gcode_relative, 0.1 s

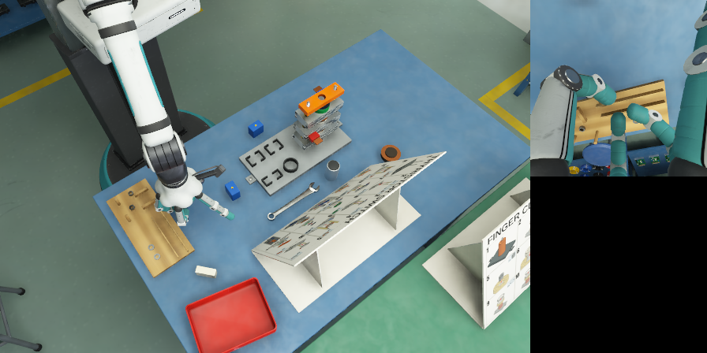R 578 -176 91, 0 1 -100, 24 -97 -1, 20, tips 0 -18 132, 110 -36 132, 10 14 133, -11 15 133, -113 -36 129. Base. Camera 1035 -326 1025, -36 33 -87, 67 74 0

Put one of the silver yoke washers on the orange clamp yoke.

G91 G1 X-0.9 Y-12.4 Z-4.3 A-0.3 B0.1 C-7.2 S20.6
